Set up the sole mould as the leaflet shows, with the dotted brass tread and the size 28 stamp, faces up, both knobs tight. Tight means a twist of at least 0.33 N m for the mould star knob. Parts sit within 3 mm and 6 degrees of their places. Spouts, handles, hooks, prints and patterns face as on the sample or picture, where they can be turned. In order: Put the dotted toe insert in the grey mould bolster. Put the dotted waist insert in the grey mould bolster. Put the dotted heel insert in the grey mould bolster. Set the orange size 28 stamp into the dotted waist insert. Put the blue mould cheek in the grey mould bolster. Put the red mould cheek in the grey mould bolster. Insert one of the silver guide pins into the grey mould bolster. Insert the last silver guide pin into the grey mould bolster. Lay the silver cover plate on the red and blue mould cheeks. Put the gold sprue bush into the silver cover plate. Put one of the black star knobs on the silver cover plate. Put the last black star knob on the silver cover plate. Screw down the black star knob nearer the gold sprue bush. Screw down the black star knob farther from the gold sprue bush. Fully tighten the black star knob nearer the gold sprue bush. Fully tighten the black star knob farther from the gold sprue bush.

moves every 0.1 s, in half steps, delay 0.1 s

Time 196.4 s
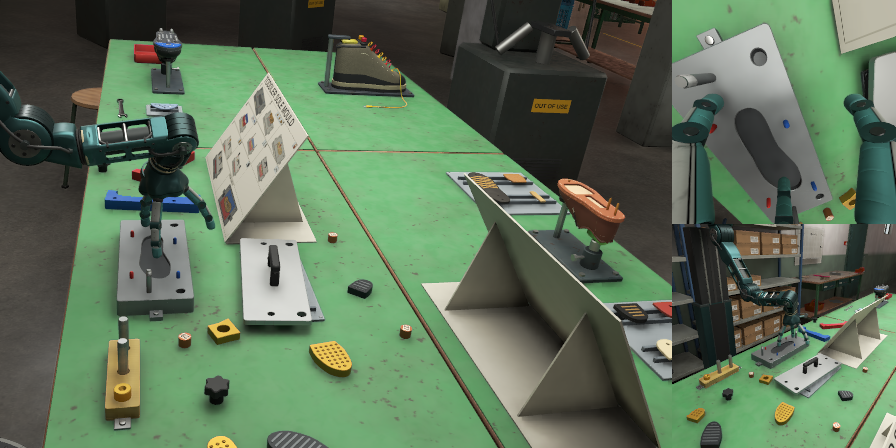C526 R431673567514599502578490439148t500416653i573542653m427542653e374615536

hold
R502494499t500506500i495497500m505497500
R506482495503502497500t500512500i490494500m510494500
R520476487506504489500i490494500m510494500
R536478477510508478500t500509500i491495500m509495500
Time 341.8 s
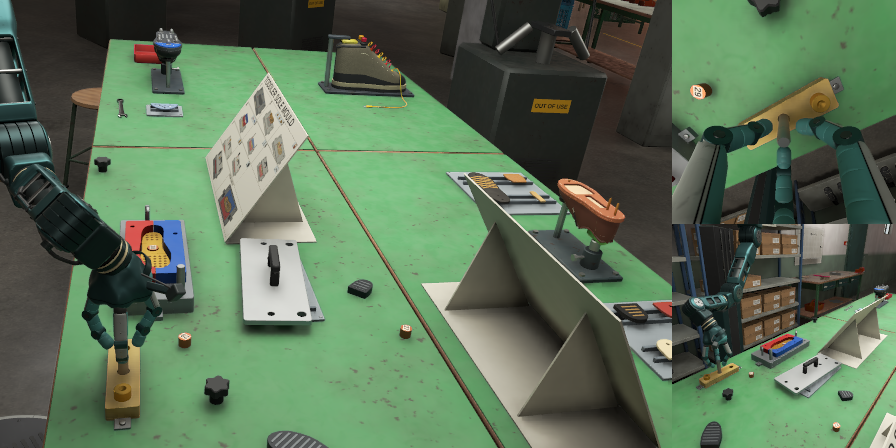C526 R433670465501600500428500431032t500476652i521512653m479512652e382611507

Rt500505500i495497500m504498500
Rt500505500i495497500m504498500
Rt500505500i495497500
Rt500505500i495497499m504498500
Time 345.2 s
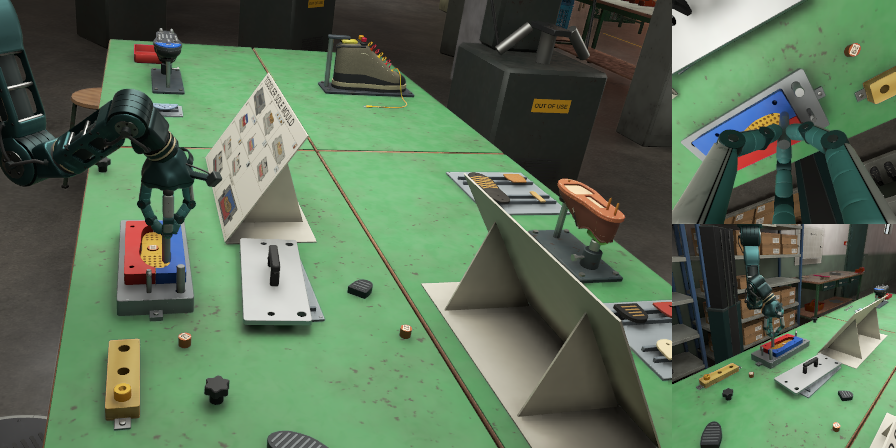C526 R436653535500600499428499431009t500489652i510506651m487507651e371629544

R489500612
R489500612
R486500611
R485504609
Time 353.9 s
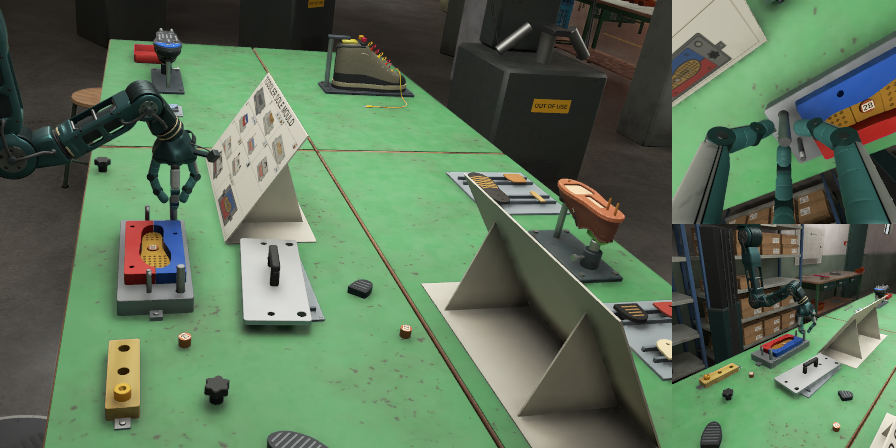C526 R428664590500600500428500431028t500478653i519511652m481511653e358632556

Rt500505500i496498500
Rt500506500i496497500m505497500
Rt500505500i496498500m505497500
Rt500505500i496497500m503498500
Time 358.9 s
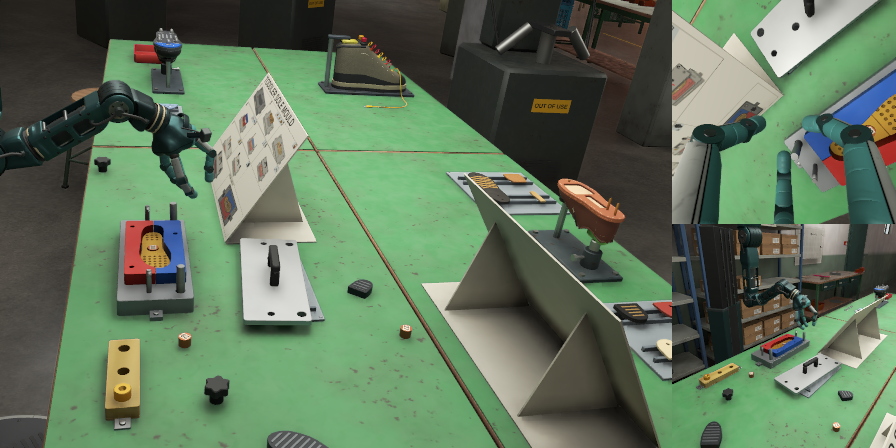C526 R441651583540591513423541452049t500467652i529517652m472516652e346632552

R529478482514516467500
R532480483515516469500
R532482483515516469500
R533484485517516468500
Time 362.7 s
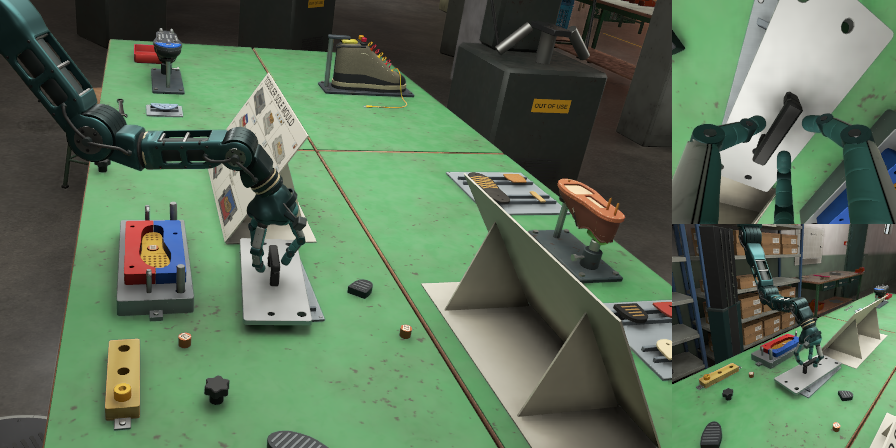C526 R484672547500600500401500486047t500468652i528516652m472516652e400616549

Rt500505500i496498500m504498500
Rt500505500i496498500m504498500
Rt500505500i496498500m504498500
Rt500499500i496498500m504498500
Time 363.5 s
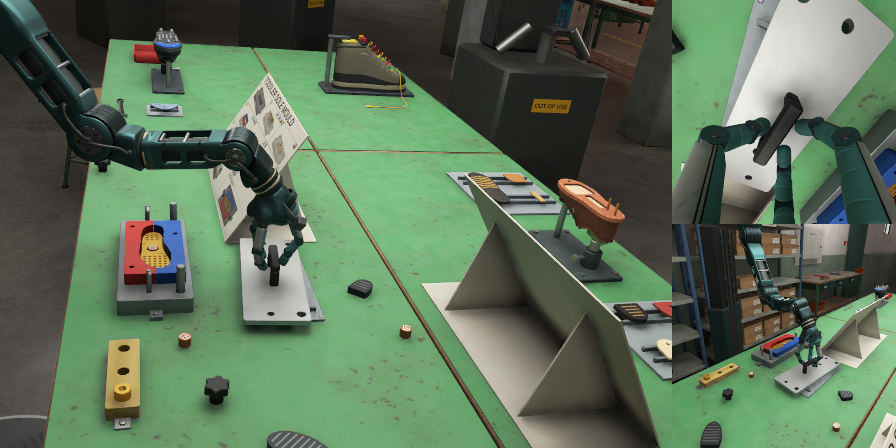C526 R484672547500600500401500486031t500472653i519511652m481511652e400616549

Ri496497500m504498500
Rt500501500i496497500m504498500
Ri496497500m504498500
Ri495497500m504498500
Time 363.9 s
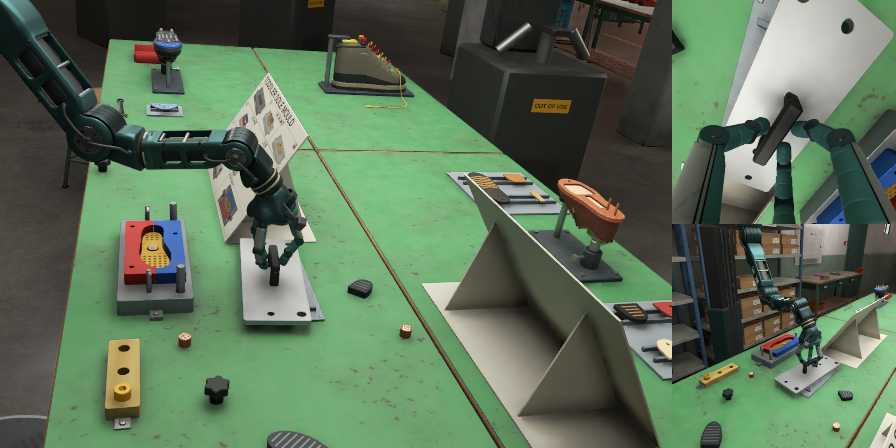C526 R484672547500600500401500486025t500472653i515509653m485509652e400616549

Ri495497500m504498500
Ri495497500m504498500
Ri495497500m504498500
Ri495497500m504498500
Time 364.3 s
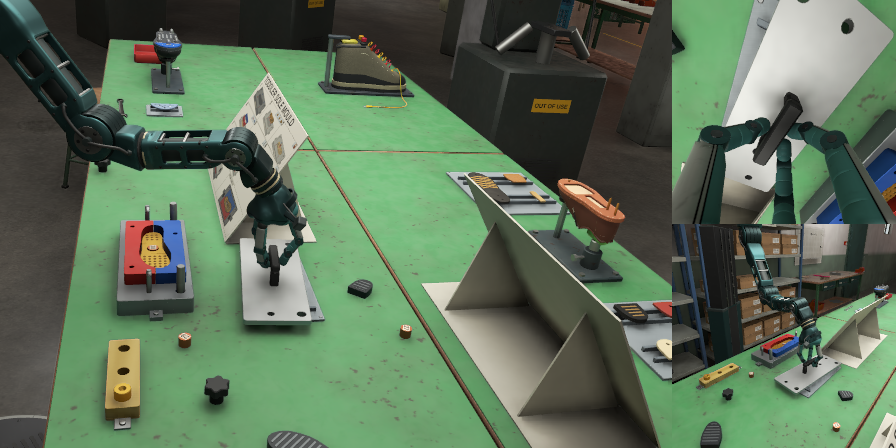C526 R484672547500600500401500486018t500472653i510506653m489506652e400616549

Ri494497500m504497500
Rt500502499i498499498m501499499
Rt500514495i484491489m514492491
Rt500526488i472484476m526485478
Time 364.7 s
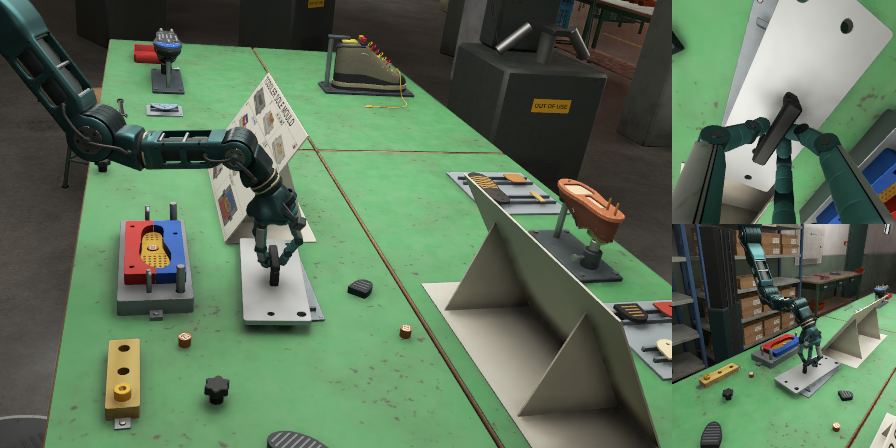C526 R484672547500600500401500486013t500472653i507504653m492505653e400616549

Rt500533482i465480465m534480467
Ri466480466
hold
Ri466480467
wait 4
R500496500
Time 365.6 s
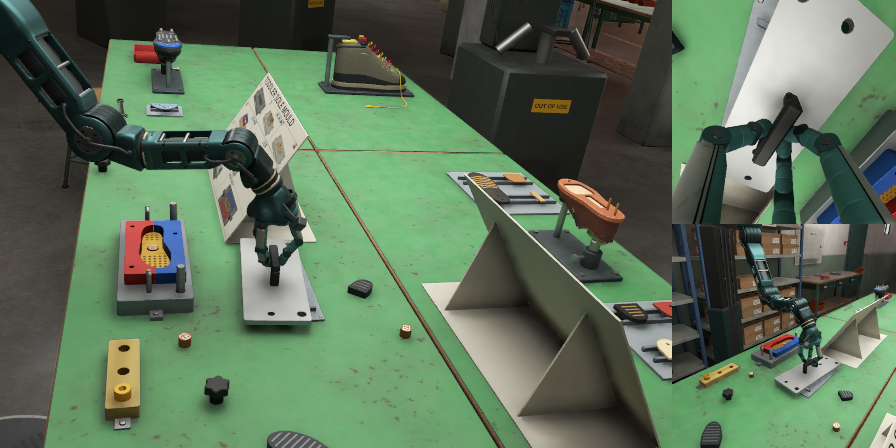C526 R484672547500600500401500486008t500475652i505503652m495503650e400616549

hold
Ri466480466
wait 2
R500492500
hold
R500488500
R500486500
R500482500
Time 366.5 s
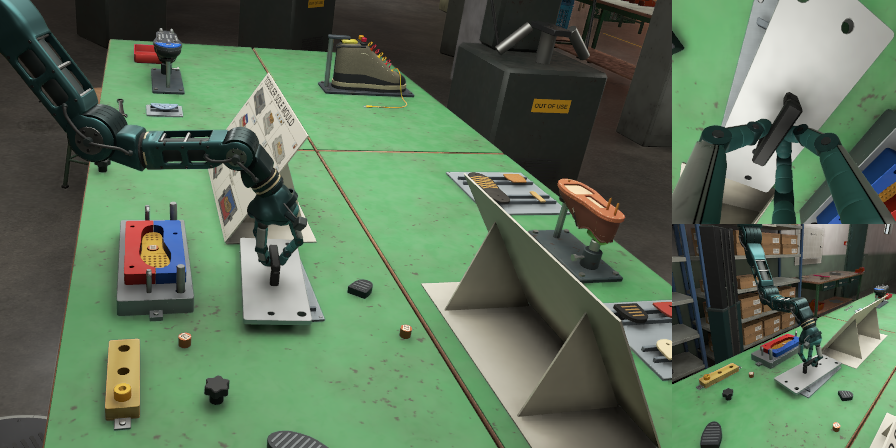C526 R484672547500600500401500486008t500475652i505503652m495503650e400616549

R500480500
R498474501
R493464499
R479458492
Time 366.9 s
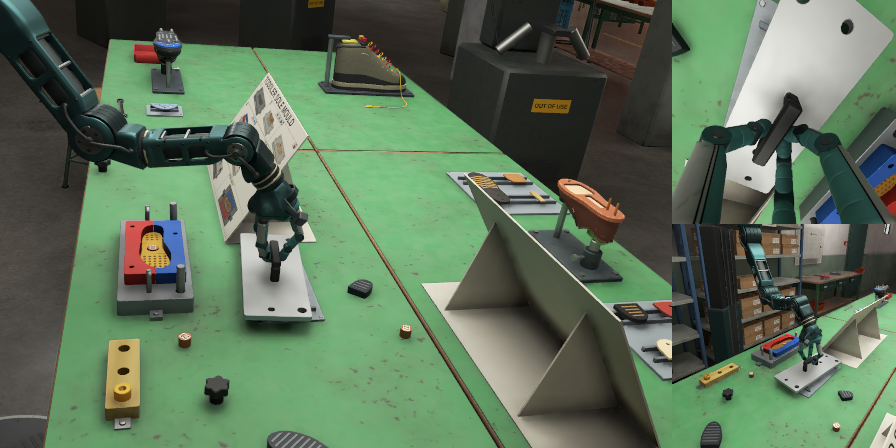C526 R484668547500600500401500486008t500475652i505503652m495503650e400616549

R460456485500498500500
R441456480
R430452481500496500500
R425450490
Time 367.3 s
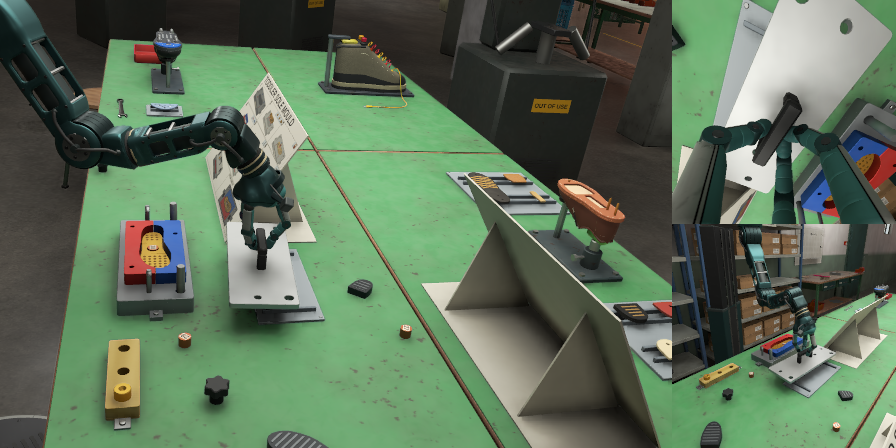C526 R475661544500600500401500485008t500475652i505503652m495503650e395619548

R425450499500496500500
R425454509
R423458515500498500500
R421466515
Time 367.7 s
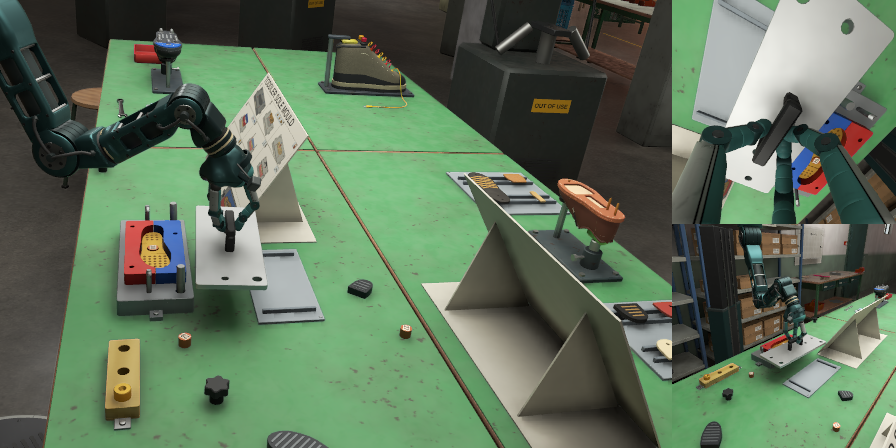C526 R459652544500600500401500483008t500475652i505503652m495503650e385625548

R418476517500498500500
R416484518
R415486521502496499500
R416486522502494499500
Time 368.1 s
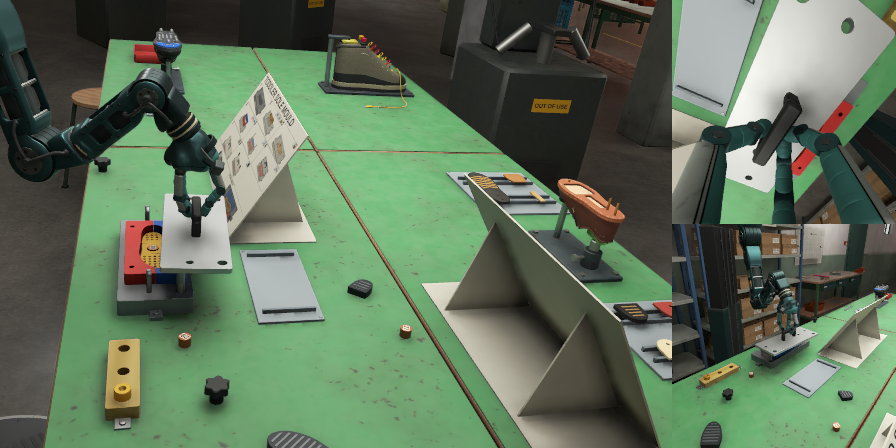C526 R442649547500600500402500482008t500475652i505503652m495503650e373629550

R418486523500494500500
R426490520500494500500m532482469
R437494517501494502500
R462502513
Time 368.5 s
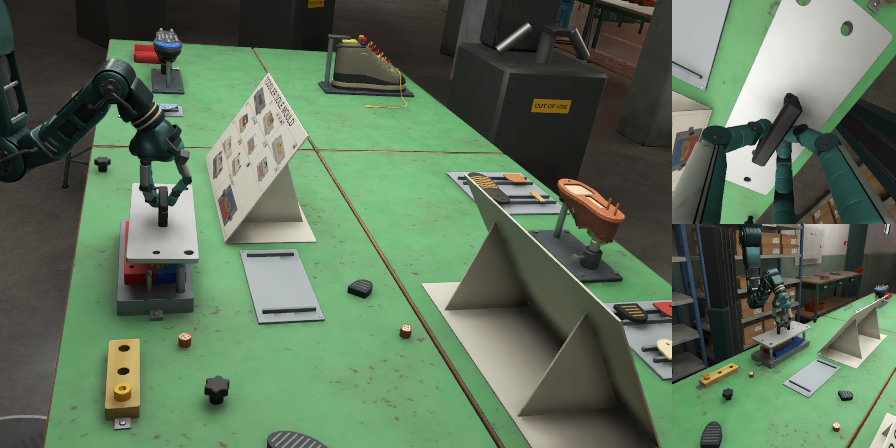C526 R426647552501600500403501477008t500475652i505503652m495503650e359632552

R483508506500498500500
R496506502
hold
hold
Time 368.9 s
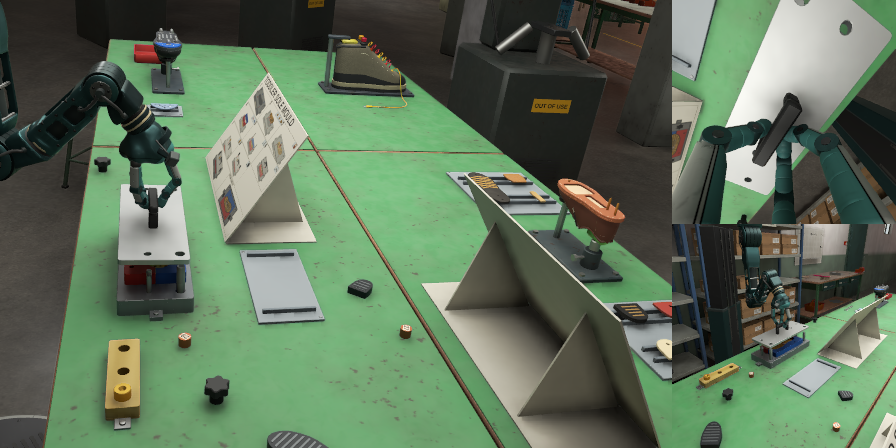C526 R422650553500600500403500476008t500475652i505503652m495503650e353632553

hold
hold
hold
R497494499
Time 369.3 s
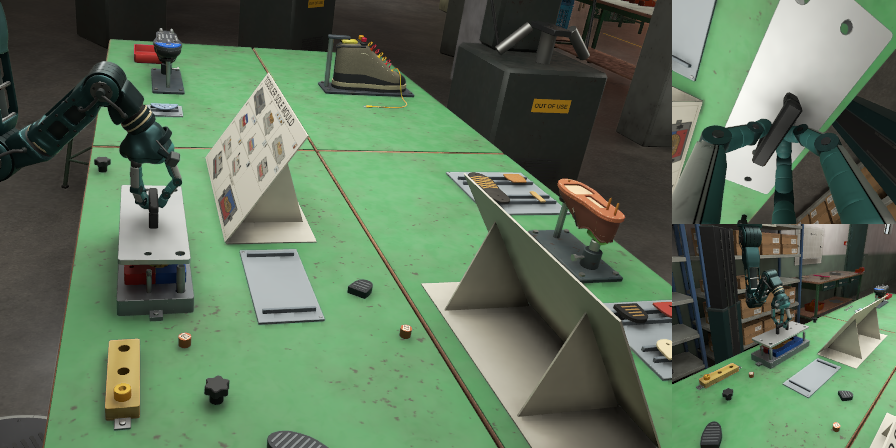C526 R422650553500600500403500476008t500475652i505503652m495503650e353632553

hold
hold
hold
R500500500501500497500
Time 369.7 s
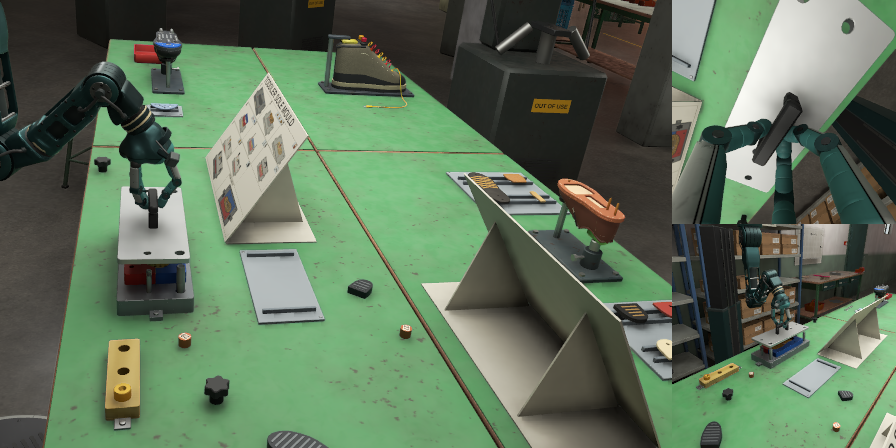C526 R422650553500600500403500476008t500475652i505503652m495503650e352632553

R502504499500500496500
R500508500
R500510500
R498514501
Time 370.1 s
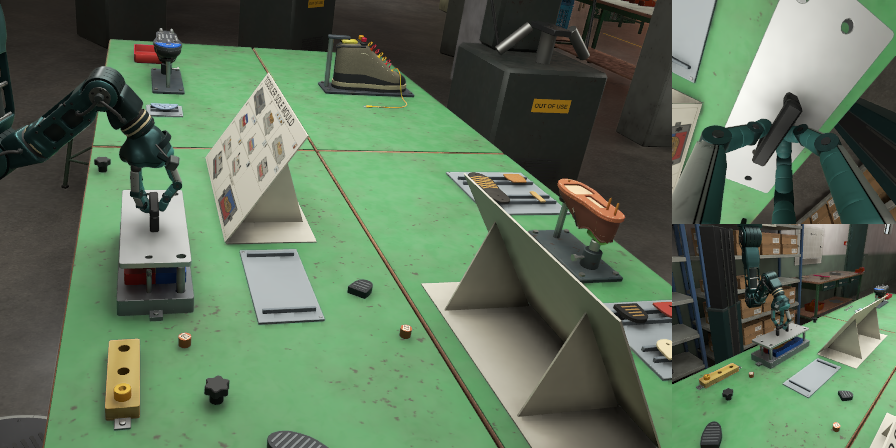C526 R422653553501600500403501476008t500475652i505503652m495503650e350632553

R498514501
R497512499
R499510498
R498508501
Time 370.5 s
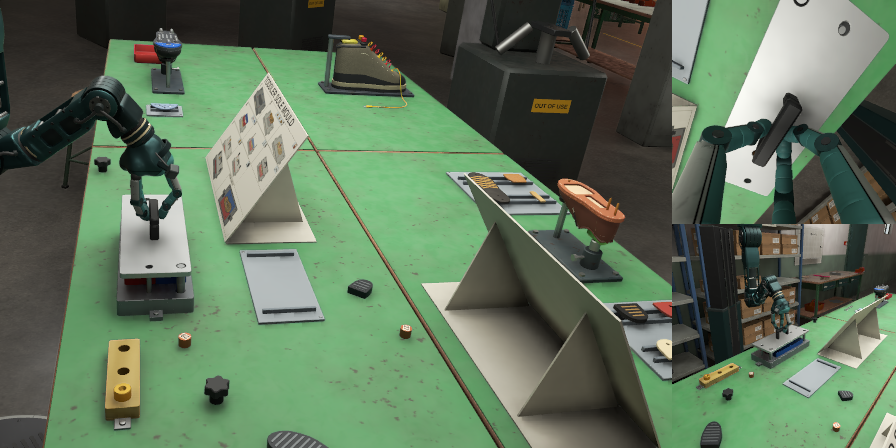C526 R422656553501600500403501476008t500475652i505503652m495503650e348632553

R499504503
R499500503
hold
hold
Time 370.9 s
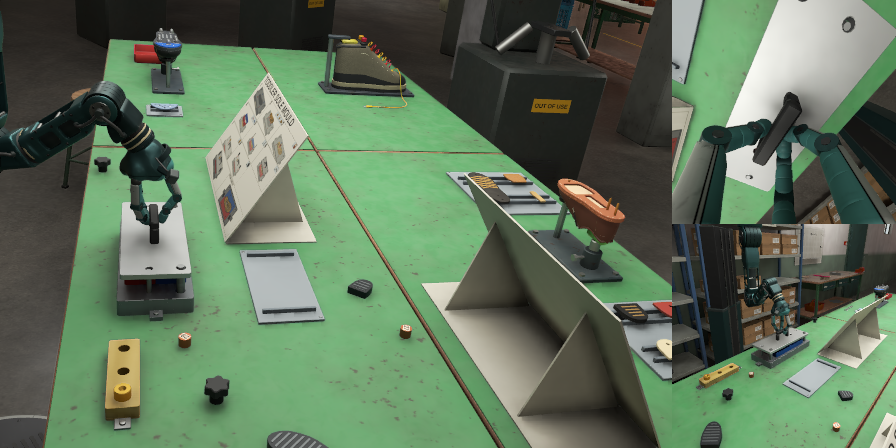C526 R422658553501600500403501476008t500475652i505503652m495503650e346632553

R499498498
R499502498
R498506501
R498508501
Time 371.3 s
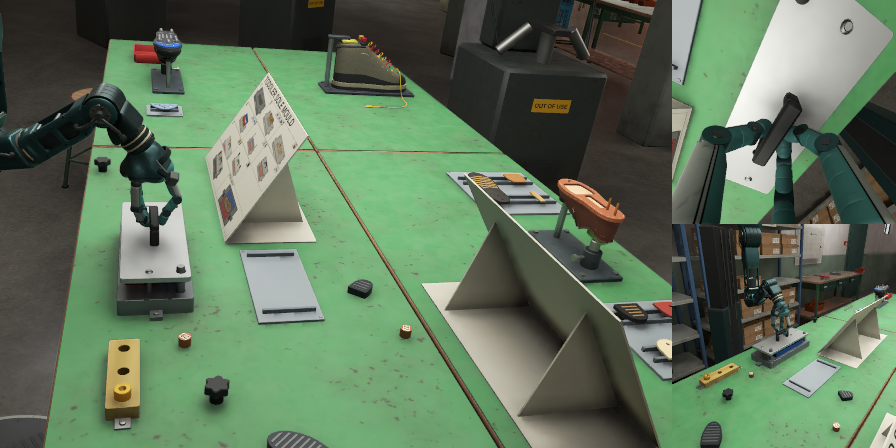C526 R422660553501600500403501476008t500475652i505503652m495503650e346632553

R498508501
R498512501t500524488i473484476m526485478
Rt500509497i490494494m510494494
Rt500499500i501500500m499500500
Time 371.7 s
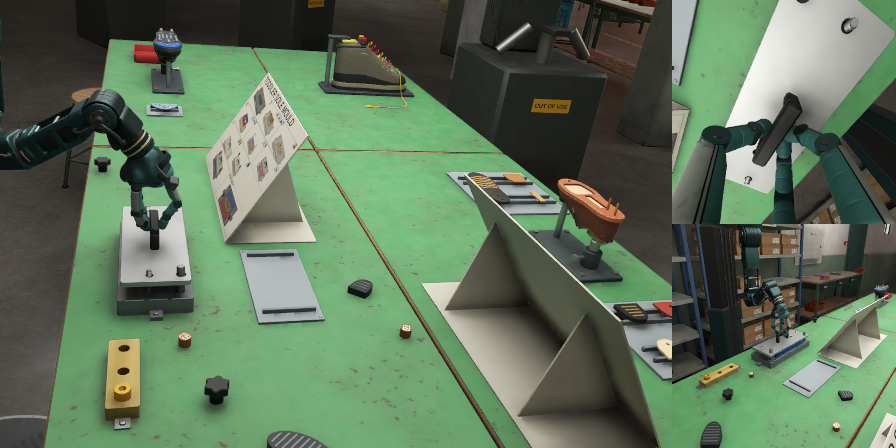C526 R422662553502600500403502476008t500475652i505503651m495503650e344632553

R500506500t500499500
Rt500499500i501501500m499501500
Rt500498499i501501499m499501499
Rt500495500i506503500m494504500
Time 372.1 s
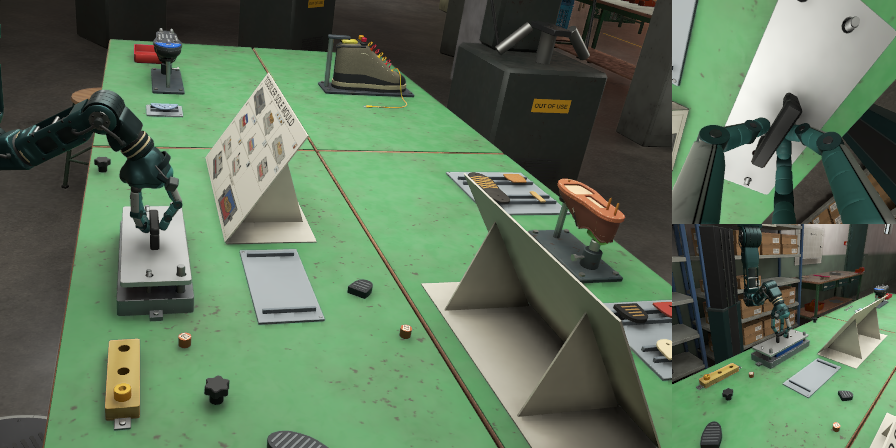C526 R422663553502600500403502476014t500472652i508504652m492504651e344632553

Rt500488499i518510499m481511500
Rt500489501i522513500m477514501
Rt500494500i516509500m484509501
Rt500500501m493504501
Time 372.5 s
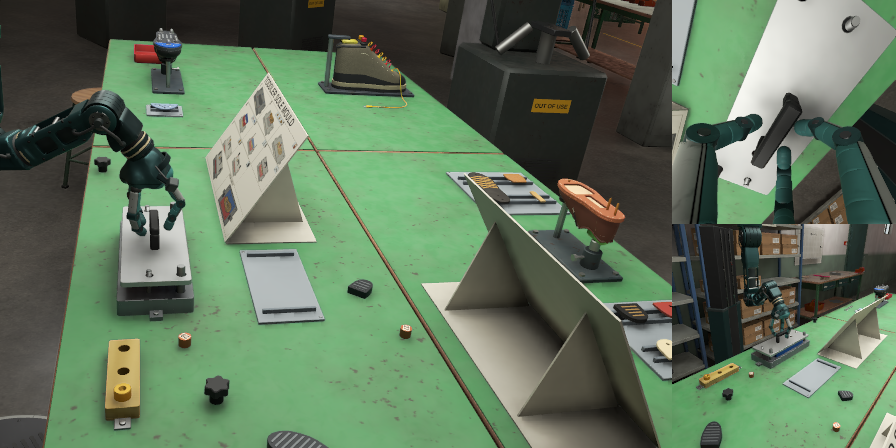C526 R422663553502600500403502476046t500461652i524514652m475514651e344632553

Rt500503500i502501501
Rt500504500
Rt500505500
Rt500505500
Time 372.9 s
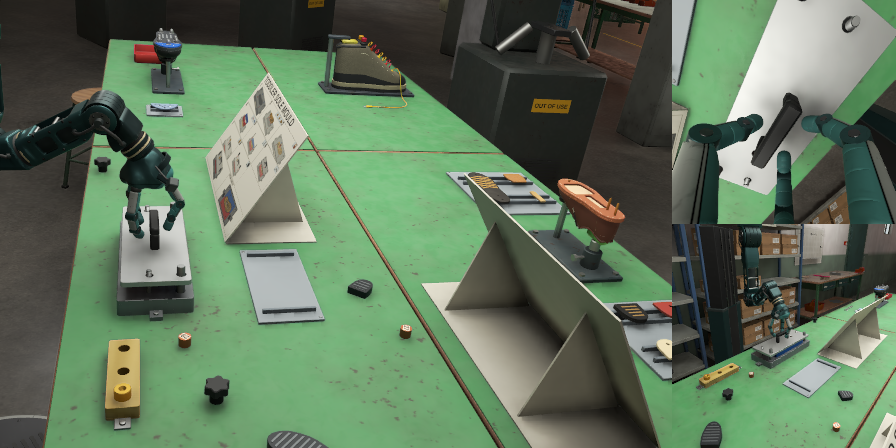C526 R422663553502600500403502476051t500464652i528516653m472516652e344632553

hold
hold
hold
R500486500
R499472498
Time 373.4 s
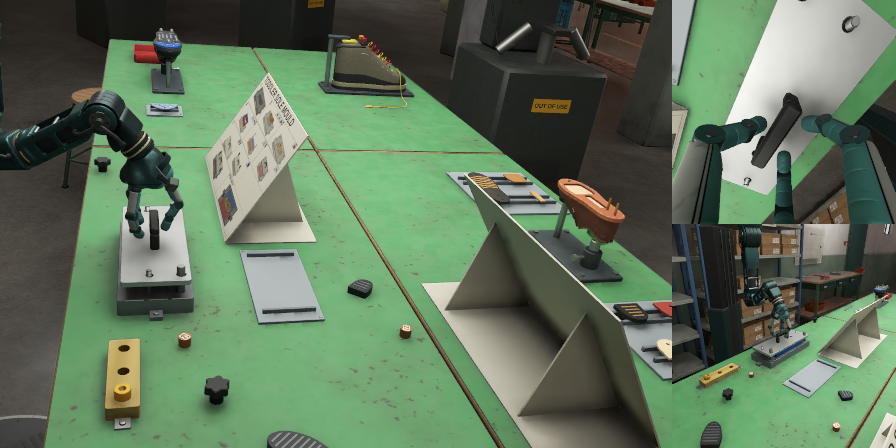C526 R422663553502600500403502476048t500468652i528516653m472516652e344632553

R501464488500500496500
R503466472500502489500i499499500m501499500
R504474446497504479500
R505484423493506470500
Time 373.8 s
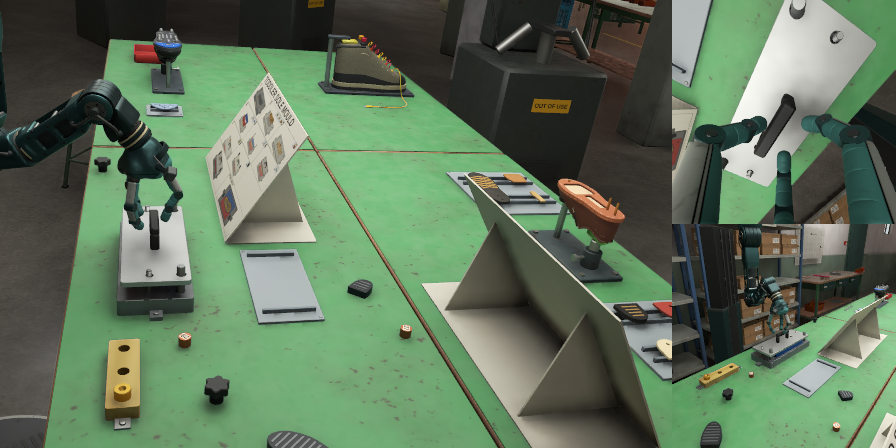C526 R423656550506600500403505476048t500468652i528516653m472516652e346632554

R505492414489506466500
R507494413485506467500
R508496415482504469500
R510498419480504470500
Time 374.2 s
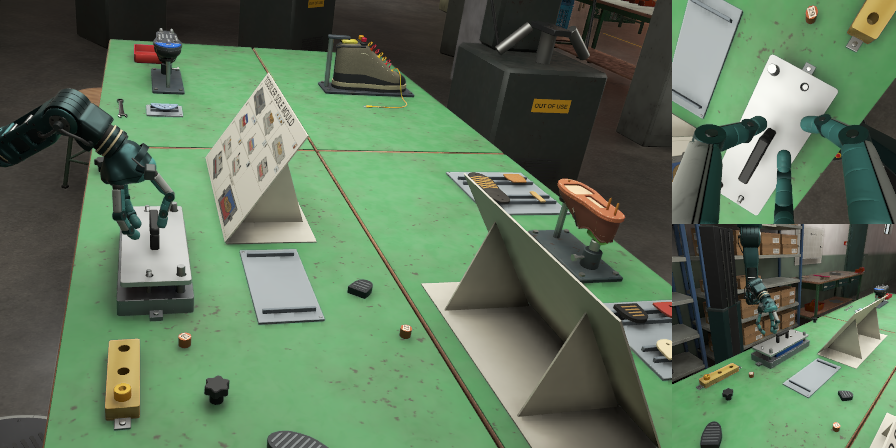C526 R425653533528596493406526479046t500468652i527516653m473516652e338631558

R511498423476504471500
R511498427474502472500
R512496433474502472500
R512496438474504472500
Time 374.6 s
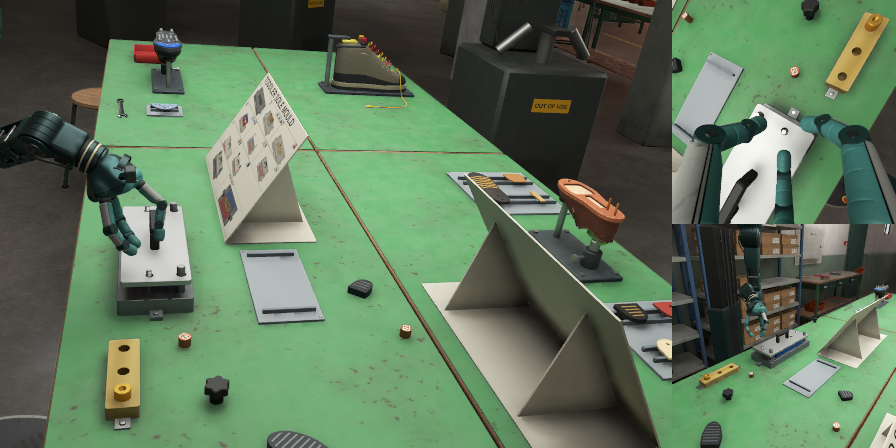C526 R428652514550583476414545475046t500468652i527516653m473516652e336630565

R513498446473504473500
R514500448473504475500
R514502439475506478500
R517506426476506485500
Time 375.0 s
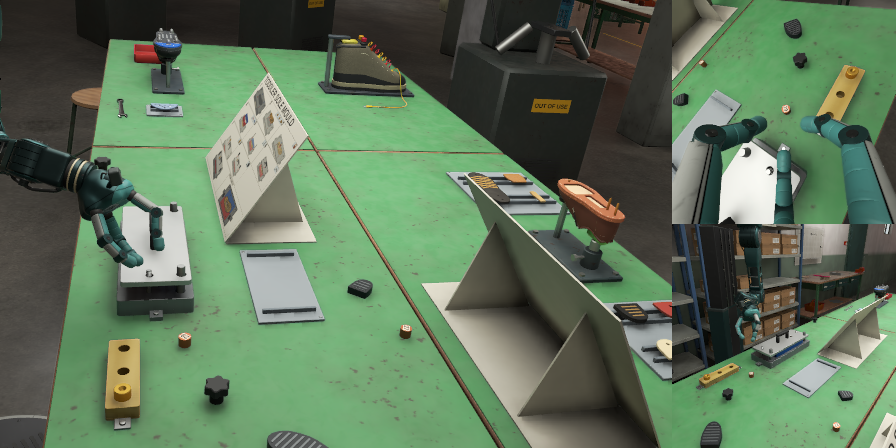C526 R431652503563568462422554469046t500468652i527516653m473516652e337630567

R515514421486506504500
R511520421501506522500
R506522430513506529500
R505522437518506531500
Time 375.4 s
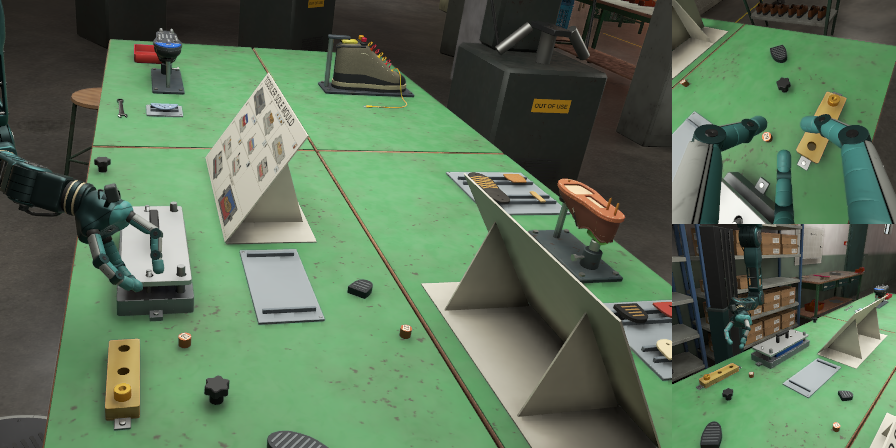C526 R434654486560565453420551467046t500468652i527516653m473516652e345632559

R503520444520506530500
R504518446522508530500
R505518447524508529500
R505518447524506529500
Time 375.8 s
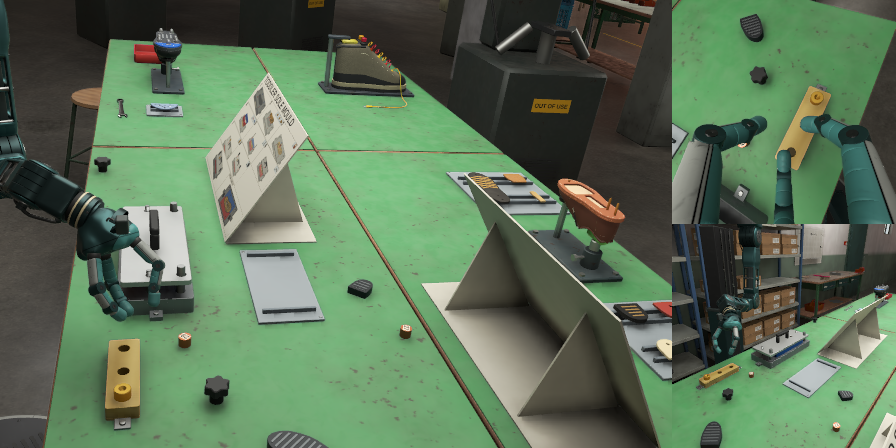C526 R435659474542582462409536478046t500468652i527516653m473516652e356631544

R505518447526504528500
R507518447525506526500
R507520447527506525500
R506522449527504525500
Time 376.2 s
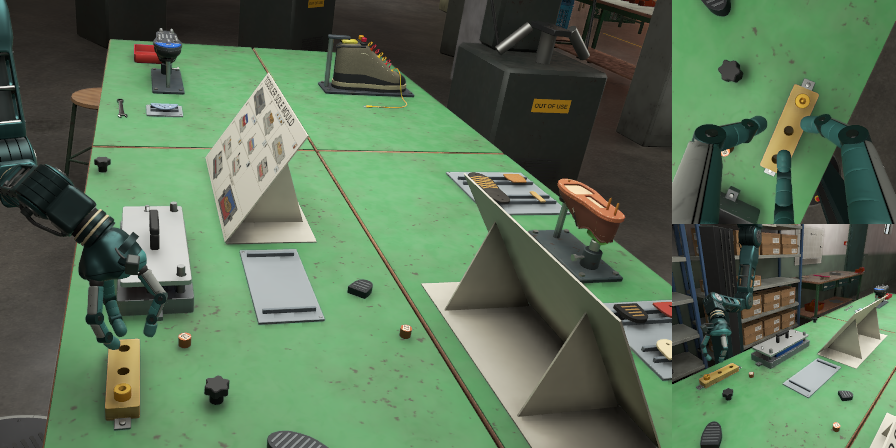C526 R435664463522595477403520487046t500468652i527516653m473516652e368626527

R506522449526504523500
R506524454523504522500
R502524466518504516500
R501522482510502509500
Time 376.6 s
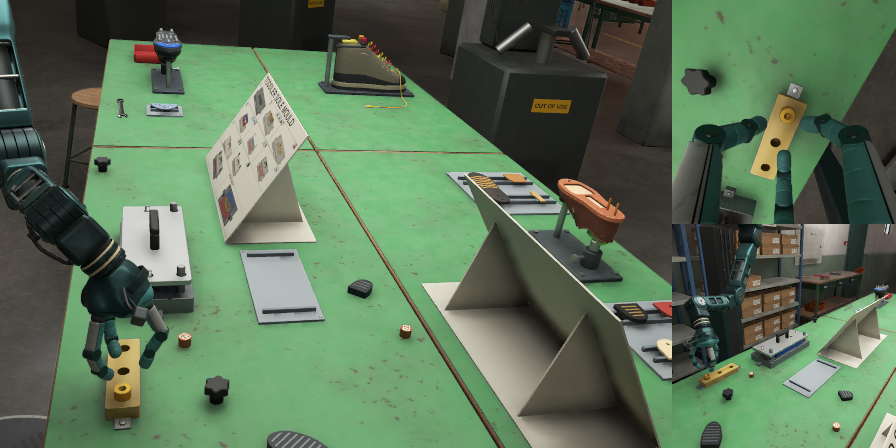C526 R436669451502600497400502493046t500468652i527516653m473516652e381611506

R498514495
hold
hold
hold
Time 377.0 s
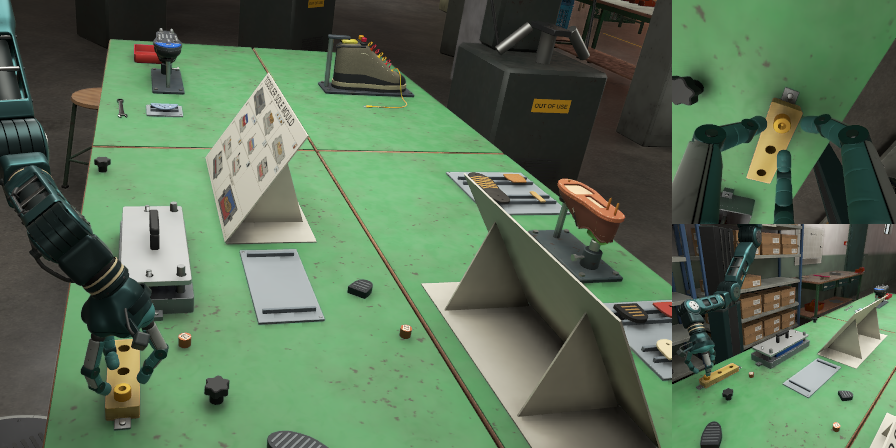C526 R436672450500600500400500493046t500468652i527516653m473516652e382609504

hold
hold
R502500499
R503500501
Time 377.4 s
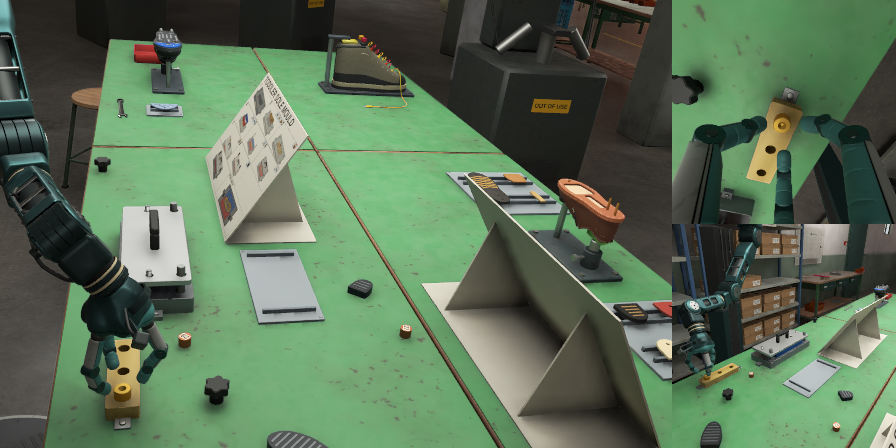C526 R436672450500600500400500493046t500468652i527516653m473516652e382609504

hold
hold
hold
R500508500
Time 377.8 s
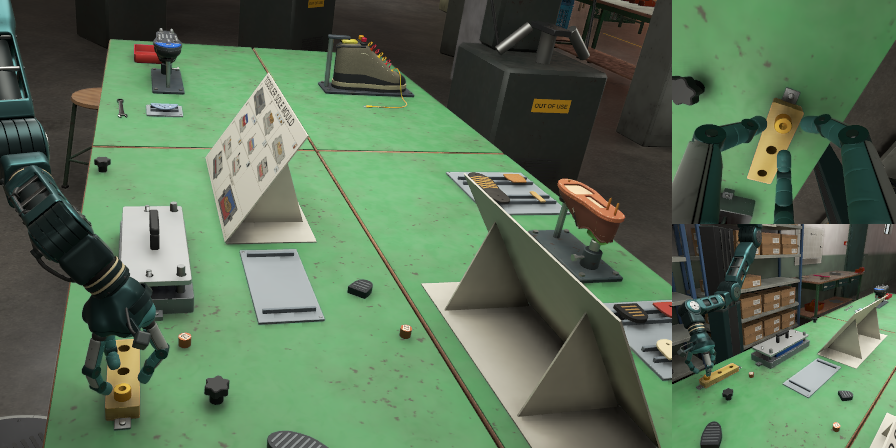C526 R437672450500600500400500493046t500468652i527516653m473516652e382609504

R501516502
R503522501
R503524501
R500524500
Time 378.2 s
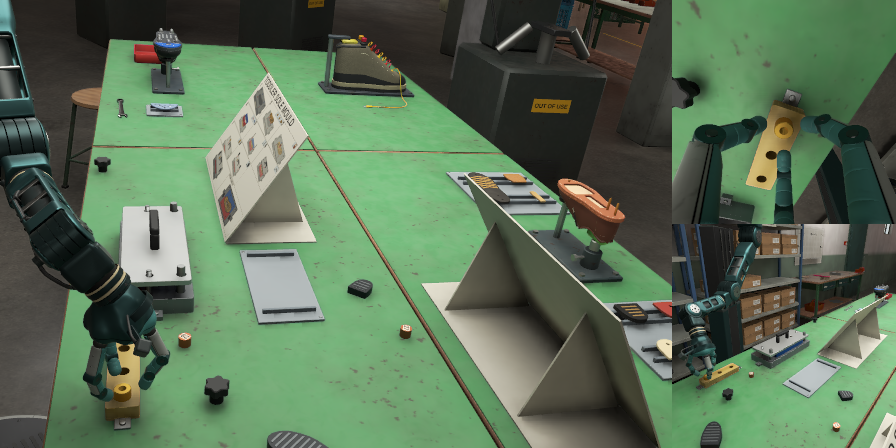C526 R437676450500600500400500493046t500468652i527516653m473516652e383608504

R500518500
R500510500
hold
hold
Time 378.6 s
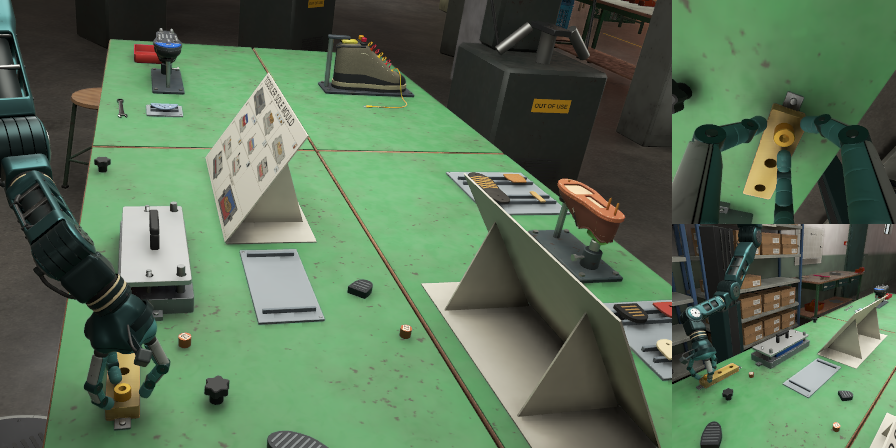C526 R437679450500600500400500493046t500468652i527516653m473516652e383608503

Rt500503500i497498500m502499500
Rt500505500i495497500m504498500
Rt500505500
Rt500505500i495497500m504498500
Rt500505500i495497500m504498500
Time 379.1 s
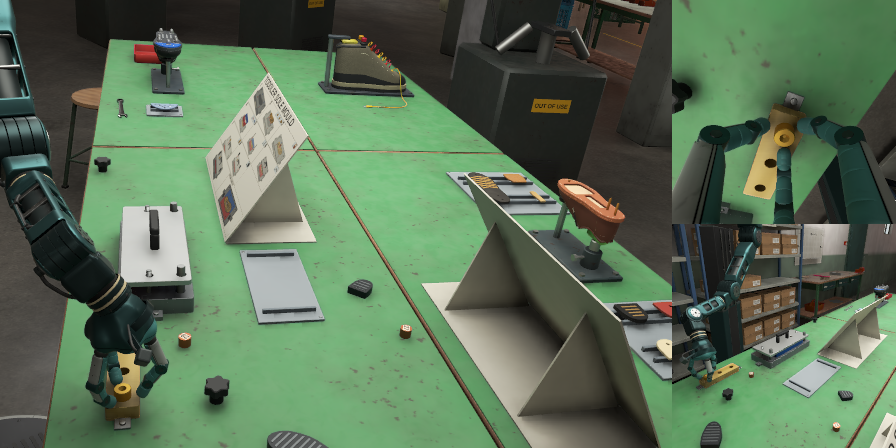C526 R437679450500600500400500493037t500473652i523513653m476514652e383608503

Rt500505500i495497500m504498500
Rt500505500i495497500m504498500
Rt500505500i495497500m504498500
Rt500505500i495497500m504498500
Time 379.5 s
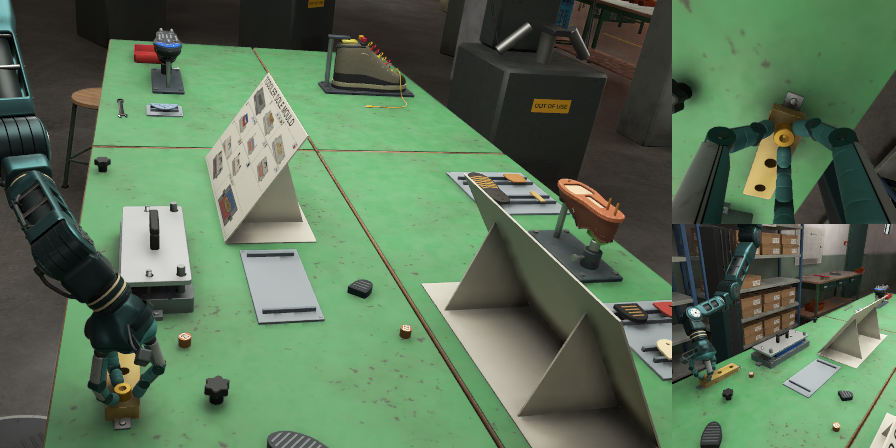C526 R437679450500600500400500493026t500479652i517510653m480511652e383608503

Rt500505500i495497499m504498500
Rt500504498i494497497m504497498
Rt500511494i485492491m514492492
Rt500517490i477487485m522487486
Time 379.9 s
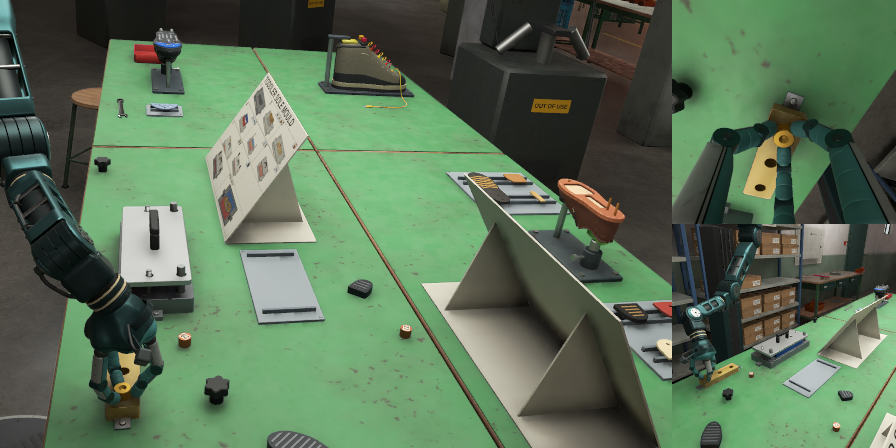C526 R437679450500600500400500493021t500481653i515509653m482511653e383608503

Rt500519490i476486484m523487485
hold
hold
hold
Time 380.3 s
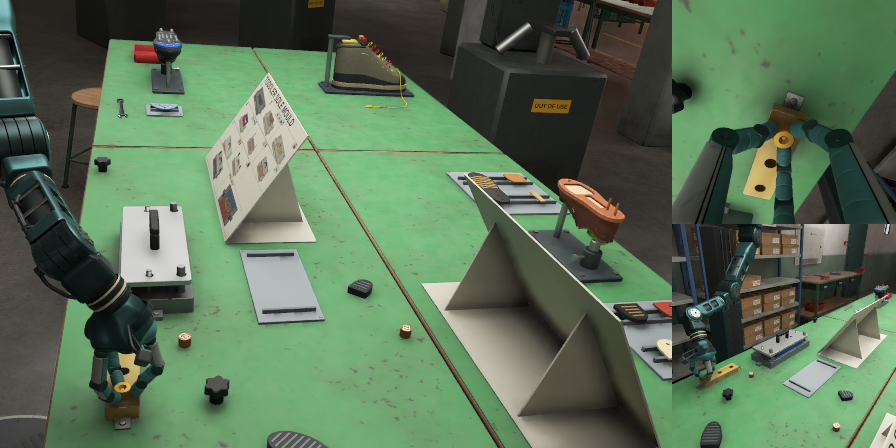C526 R437679450500600500400500493019t500483652i514508652m483510651e383608503

R500490500m522487487
R500480500
R500474500
R500470504
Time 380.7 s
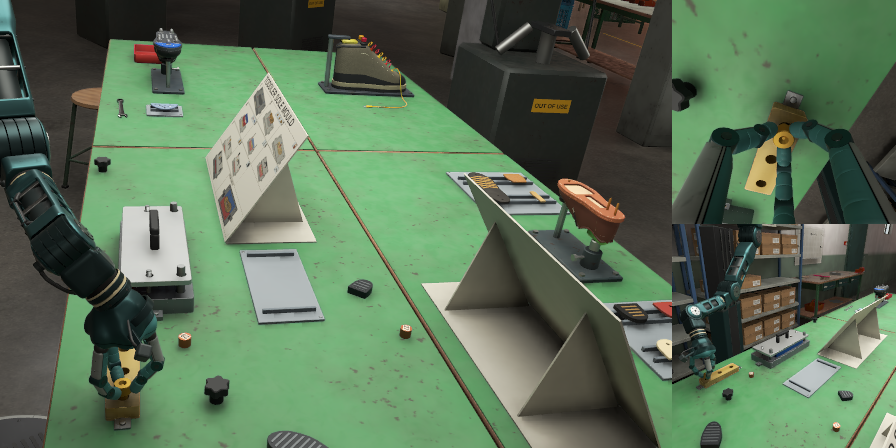C526 R437676450500600500400500493019t500483652i514508652m483510651e383608503

R500468524501494502500
R502470548501486502500
R506470572500476500500
R506468592500470500500
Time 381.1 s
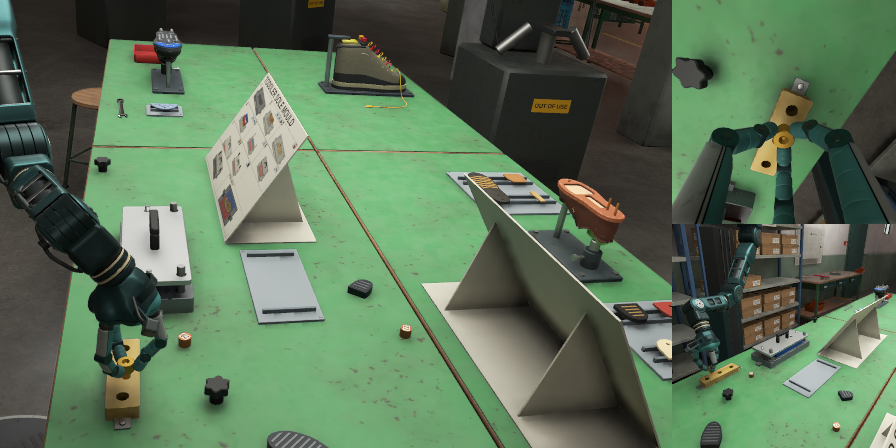C526 R437669459500600500401500484019t500483652i514508652m483510651e381614510

R507468604500466500500
R507468609502464499500
R508470610503462501500
R508472610503462501500
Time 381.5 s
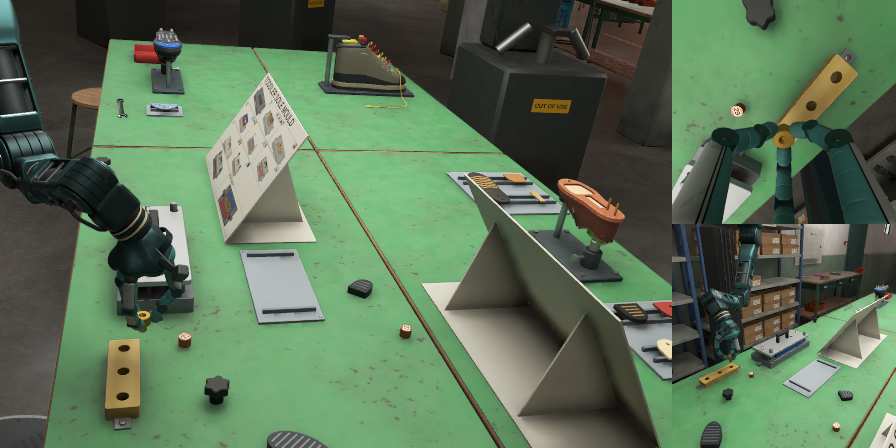C526 R438663479500600499408500462019t500483652i514508652m483510651e379620519

R509474612502462499500
R509476612500462500500
R509478612501464502500
R508480615503466501500
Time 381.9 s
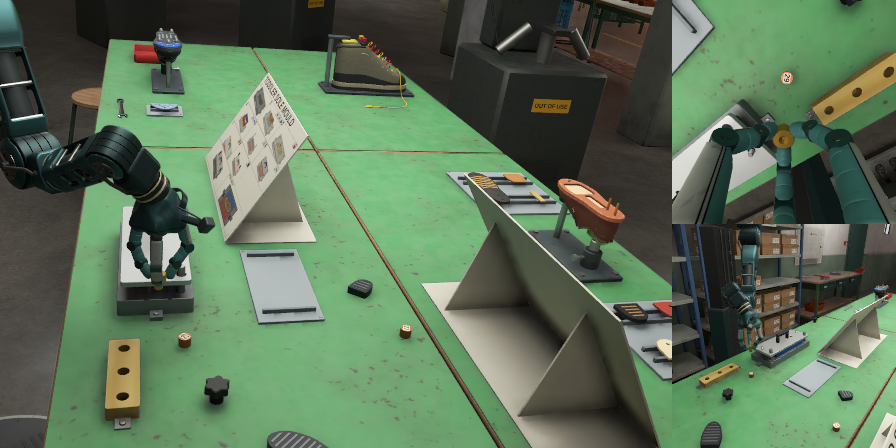C526 R440658503500600499422500438019t500483652i514508652m483510651e378624530

R507484613503468501500
R507488613503468501500
R505490614502468499500
R500492614502468499500
